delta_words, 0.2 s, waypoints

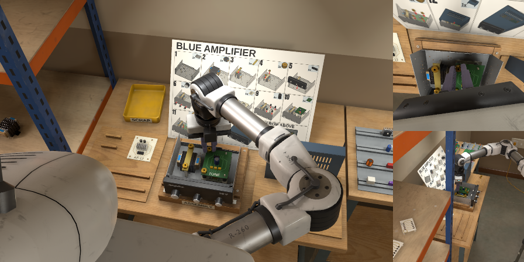R -3 874 659, 0 100 0, 100 0 10, 13. Base. Camera 961, -3 77 63, 100 4 0

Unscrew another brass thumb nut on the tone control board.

R right 0 cw 2 open 15 B500500500
